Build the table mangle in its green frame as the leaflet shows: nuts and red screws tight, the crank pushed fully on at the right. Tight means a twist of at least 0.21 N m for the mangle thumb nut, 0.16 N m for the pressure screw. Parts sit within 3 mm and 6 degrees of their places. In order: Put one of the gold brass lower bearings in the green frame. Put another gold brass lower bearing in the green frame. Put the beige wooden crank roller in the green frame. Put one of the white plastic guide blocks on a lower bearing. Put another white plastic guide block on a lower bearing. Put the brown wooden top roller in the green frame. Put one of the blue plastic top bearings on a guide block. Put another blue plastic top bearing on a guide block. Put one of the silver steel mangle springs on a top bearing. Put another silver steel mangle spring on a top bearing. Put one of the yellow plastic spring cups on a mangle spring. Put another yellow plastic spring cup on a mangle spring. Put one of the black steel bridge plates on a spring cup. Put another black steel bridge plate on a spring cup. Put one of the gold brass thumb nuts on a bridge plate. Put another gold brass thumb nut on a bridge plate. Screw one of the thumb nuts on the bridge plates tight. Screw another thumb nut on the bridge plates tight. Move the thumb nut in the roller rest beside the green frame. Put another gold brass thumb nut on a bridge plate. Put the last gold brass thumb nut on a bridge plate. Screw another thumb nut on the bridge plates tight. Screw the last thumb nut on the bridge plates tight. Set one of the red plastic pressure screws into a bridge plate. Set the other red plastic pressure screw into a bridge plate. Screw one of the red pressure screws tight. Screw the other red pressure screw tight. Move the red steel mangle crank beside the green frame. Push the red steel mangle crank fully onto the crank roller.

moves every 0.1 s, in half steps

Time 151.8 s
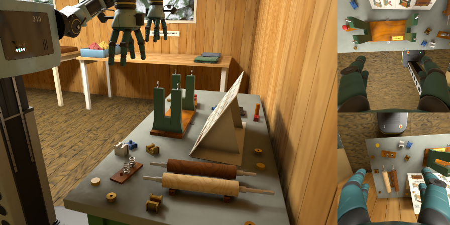C521 R468527434500600500534500594112t519434631i519566631m481566631r481434631e404463393 L486518531500600500467500406112t519566631i519434631m481434631r481566631e423474573

R499502503 L499502503
L499504503
L504508503498498497500
L511516503497494490500
L519528501493492483500e491514512
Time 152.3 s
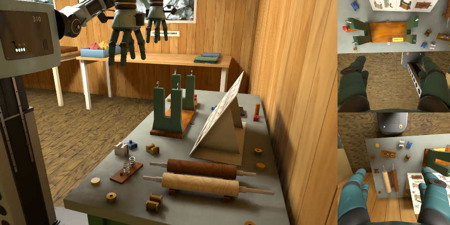C521 R468527434500600500534500594112t519434631i519566631m481566631r481434631e404463393 L486519531502600500468500405112t519566631i519434631m481434631r481566631e423474574

R497500504 L529540498489488476500e489520518
L537550488485486469500e487526521
L545554477479486463500e487538526
L546558460471488457500e487546526
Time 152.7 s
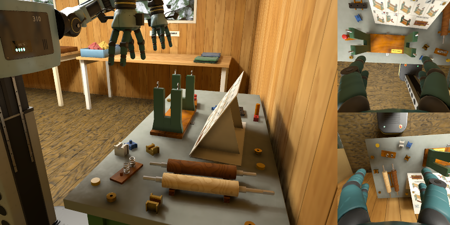C521 R468527434500600500534500594112t519434631i519566631m481566631r481434631e404463393 L493526529518598493475498403112t519566631i519434631m481434631r481566631e421478577

L545558438462492453500e484556529
L537550408451496450500e488564527
L525536373440504447500e491578528
L510512343430516441500
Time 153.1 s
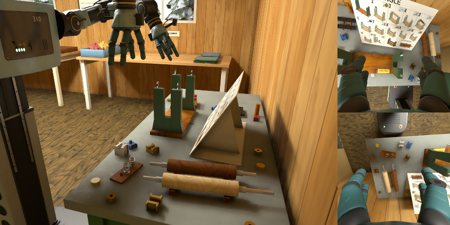C521 R468527434500600500534500594112t519434631i519566631m481566631r481434631e404463393 L501535511547582467474477406112t519566631i519434631m481434631r481566631e419488581

L506486336433532430500e503590517
L514466361453546416500e509582508
L531454404482550400500
L540440441509548385500
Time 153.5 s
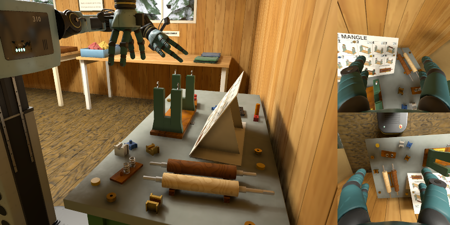C521 R468527434500600500534500594112t519434631i519566631m481566631r481434631e404463393 L505528489566543438440479423112t519566631i519434631m481434631r481566631e420503583

L541412463521546371500
L527374475530548361500
L504352486538552355500
Re500500500 L477362492547556356500e498486501
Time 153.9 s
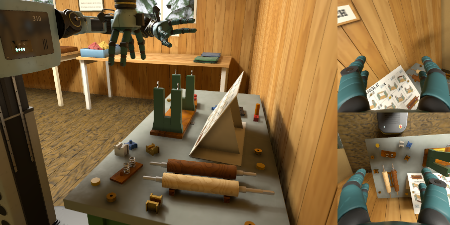C521 R468526434500600500534500594112t519434631i519566631m481566631r481434631e404463393 L509507484563502422430547445112t519566631i519434631m481434631r481566631e421506582

L450402494560562365500
L419470479569572383500e506512499
Re499500498 L391528458575584405500e521508488
Re501500497 L371578446580592425500e537508479
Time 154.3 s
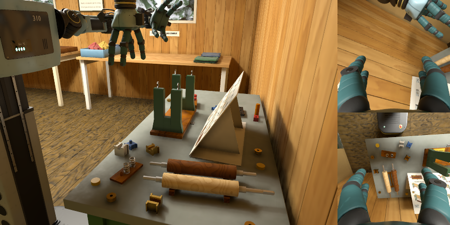C521 R468526434500600500534500594112t519434631i519566631m481566631r481434631e404463393 L498499480533501405462592488112t519566631i519434631m481434631r481566631e422505582

Re501504497 L363610449588598437500e551502472
Re500504500 L369634471601600443500e558492465
L402638509607586449500e556484461
Re500500500 L444622548604568457500e549472465
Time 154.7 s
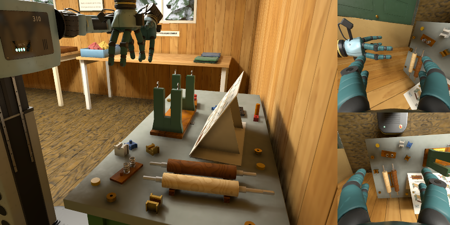C521 R468527434500600500534500594112t519434631i519566631m481566631r481434631e404463393 L476519474490546412503589546112t519566631i519434631m481434631r481566631e429505578

L475602574602554461500e541466467
L498578591597542464500e537462468
L517554599591530467500e530462472
L526532600584522469500e523460476
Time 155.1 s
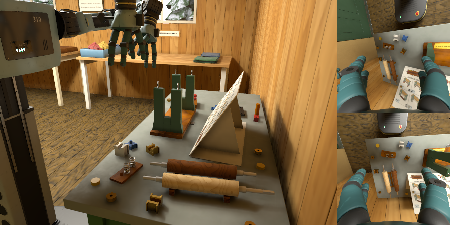C521 R468527434500600500534500594112t519434631i519566631m481566631r481434631e404464393 L474536490487590460538542582112t519566631i519434631m481434631r481566631e435499573

L530512593575514474500e519462478
L528500583561508477500e514466480
L524494567549504481500e510472485
L519492549536502487500e508480489
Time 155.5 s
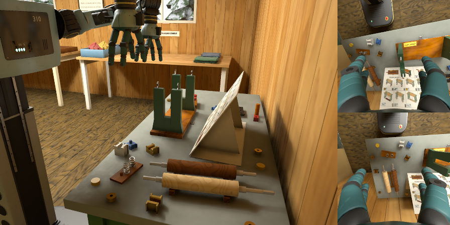C521 R468527434500600500534500594112t519434631i519566631m481566631r481434631e404463393 L479536504497600493546508589112t519566631i519434631m481434631r481566631e437494571

L510494531523500492500e508486489
Le505492493
hold
hold
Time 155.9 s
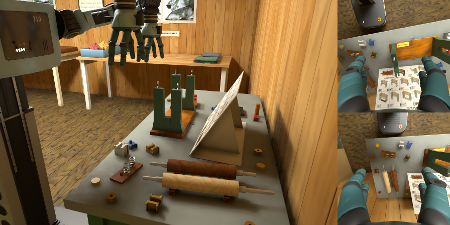C521 R468527434500600500534500594112t519434631i519566631m481566631r481434631e404464393 L480535507500600500546500589112t519566631i519434631m481434631r481566631e438492570

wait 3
L498504505
L497504506
hold
hold
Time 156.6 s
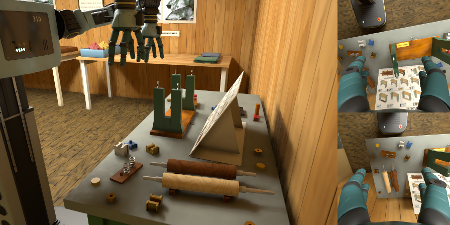C521 R468527434500600500534500594112t519434631i519566631m481566631r481434631e404464393 L480536507500600500546500589112t519566631i519434631m481434631r481566631e438493570

hold
R496530481500488500500t500502500i500498500m500498500r500502500
R495558459500474500500t500512500i500488500m500488500r500512500
R492592433500456500500
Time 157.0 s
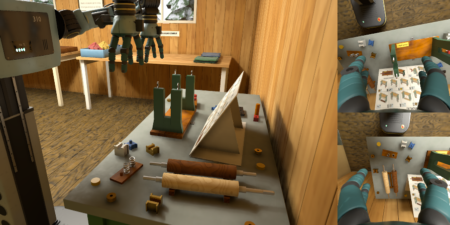C521 R468532430500600500525500597103t519441632i519560632m481560632r481440632e404465390 L480536507500600500546500589112t519566631i519434631m481434631r481566631e438493570

R492610417500442500500t500511500i500489500m500489500r500511500
R490622409500430500500t500511499i500490499m500490499r500510499e497546430
R489626407499422498500t500511500i500489500m500489500r500511500
R488626406499418498500t500511500i500489500m500489500r500511500
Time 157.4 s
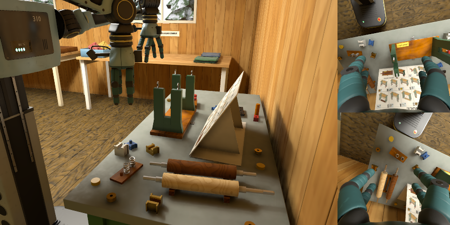C521 R466553414500600501485499599077t519454631i519548631m481547631r481453631e404472379 L480536507500600500546500589112t519566631i519434631m481434631r481566631e438492570

R488626406497416499500t500512500i500488500m500488500r500512500
R488626406497414499500t500511500i500489500m500489500r500511500e492582438
R491626406497412499500t500505500i500490500m500490500r500510500e486588439
R491626406499414498500t500504500i500495500m500495500r500505500
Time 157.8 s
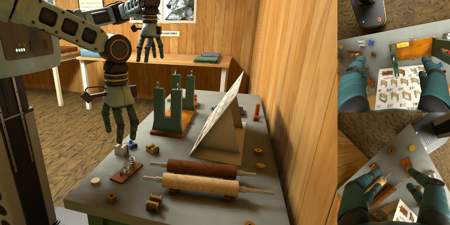C521 R465574398500600500438499579055t519465631i519536631m481536631r481464631e403486368 L480536507500600500546500589112t519566631i519434631m481434631r481566631e438493570

R490626405499418498500t500501500i500499500m500499500r500501500e482592453
R490626405499424498500t500507499i500493499m500493499r500507499e480590461
R491624406499430498500t500501500i500499500m500499500r500501500
R492608417497442499500t500505499i500492499m500492499r500508499
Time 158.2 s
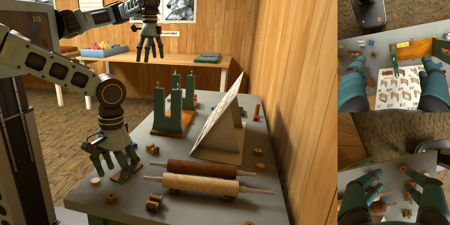C521 R463593384499600501412499548047t519469631i519532631m481532631r481468631e401501361 L480536507500600500546500589112t519566631i519434631m481434631r481566631e438493570

R492588433497456499500t500498500i500501500m500501500r500499500
R495554459497474499500
R498528480498488497500
hold
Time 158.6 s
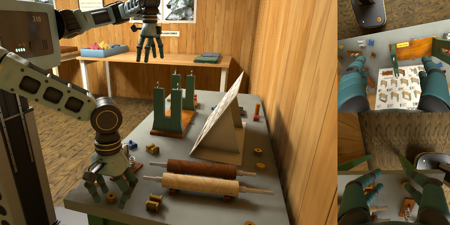C521 R462604375500600500404500530048t519468631i519532631m481532631r481468631e400509361 L480536507500600500546500589112t519566631i519434631m481434631r481566631e438493570

R500502500499500498500
hold
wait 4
R498500505
hold
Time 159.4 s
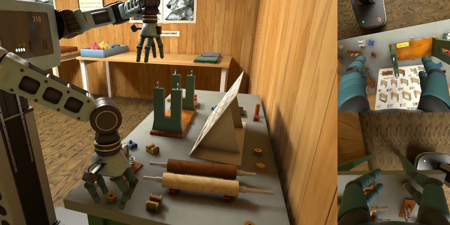C521 R463604375500600500405500530049t519467631i519533631m481533631r481467631e400509360 L480536507500600500546500589112t519566631i519434631m481434631r481566631e438493570

hold
hold
B501500500
B508504504
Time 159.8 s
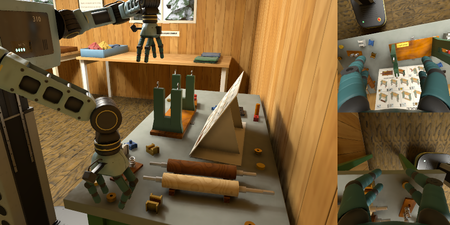C521 R463604375500600500405500530049t519467631i519533631m481533631r481467631e400509360 L480535507500600500546500589112t519566631i519434631m481434631r481566631e438493570

B519510510
B530516515
B533517516
B526513512
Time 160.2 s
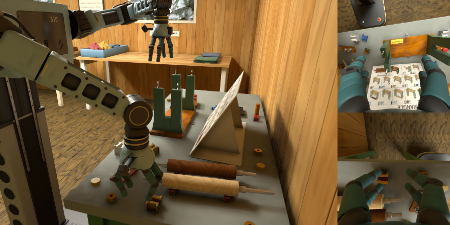C521 R478604381500600500404500526049t519467631i519533631m481533631r481467631e416509364 L491536514500600500542500591112t519566631i519434631m481434631r481566631e446493575

B513506506
hold
hold
hold
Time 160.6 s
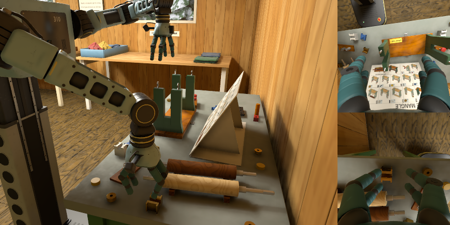C521 R482604382500600500403500525049t519467631i519533631m481533631r481467631e420508365 L492535515500600500541500591112t519566631i519434631m481434631r481566631e448493576

hold
hold
hold
hold
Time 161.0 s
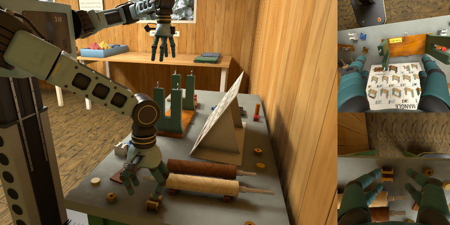C521 R482604383500600500403500525049t519467631i519533631m481533631r481467631e420509365 L493536515500600500541500591112t519566631i519434631m481434631r481566631e448493576

hold
hold
hold
hold
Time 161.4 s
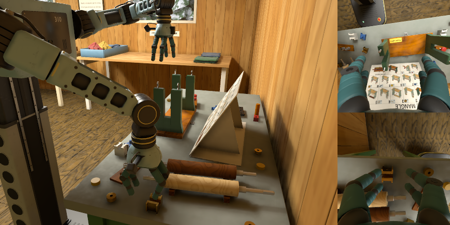C521 R482604382500600500403500525049t519467631i519533631m481533631r481467631e420509365 L494536515500600500541500591112t519566631i519434631m481434631r481566631e448493576

hold
R512510505500504500500 L491510468500502500500t500489500i500511500m500511500r500489500
R527520508500510500500 L485520433500506500500t500488500i500512500m500512500r500488500
R534530511 L480532394500512500500t500489500i500511500m500511500r500489500
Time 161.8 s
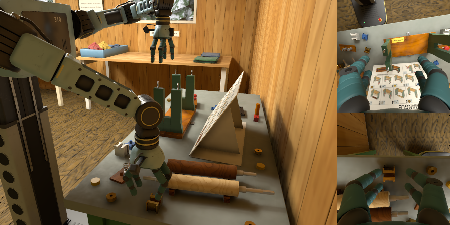C521 R485606383500600500404500528049t519467631i519533631m481533631r481467631e422510367 L492537509500600500543500590096t519556631i519443632m481443632r481557632e450492574

R529534507 L476538371500514500500t500489499i500510499m500510499r500490499
R516526505501504497500 L472548360500518500500t500489500i500511500m500511500r500489500
L468556357499518498500t500489500i500511500m500511500r500489500e563488400
L468570362497520499500t500488500i500512500m500512500r500488500e557494397
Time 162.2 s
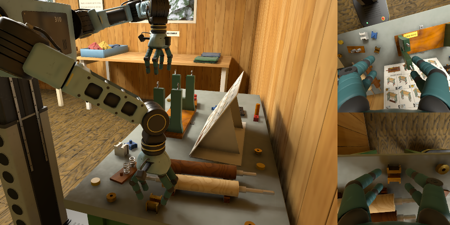C521 R488610384500600500405500531049t519467631i519533631m481533631r481467631e424514371 L488546486500600501552499585073t519544631i519454631m481454631r481545631e461489559

R500502500500500500500 L471584372497522499500t500488500i500511500m500511500r500489500e551508395
L475600386497522499500t500495500i500511500m500511500r500489500
L478616400497522499500t500495500i500505500m500505500r500495500
L482630419497522499500i500505500m500505500r500495500
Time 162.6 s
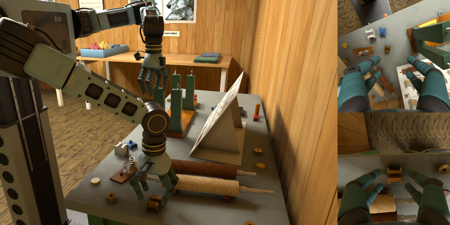C521 R488610384500600500405500530049t519467631i519533631m481533631r481467631e425515371 L484562467500600501562499578054t519535631i519465631m481465631r481535631e470492541

L484640435497522499500t500494499i500507499m500507499r500493499
L489648456497520499500t500499500i500501500m500501500r500499500
L491654473497520499500i500501500m500501500r500499500
L495654487496518497500
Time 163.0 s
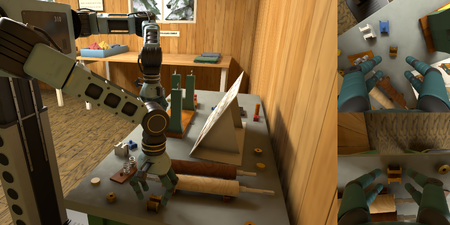C521 R488610384500600500405500530049t519467631i519533631m481533631r481467631e425515371 L483587459499600501571500570049t519533631i519467631m481467631r481532631e473504530

L498650497498516497500r500501500e497570467
L498628501e495560471
L499602503499506498500e494548473
L499562503
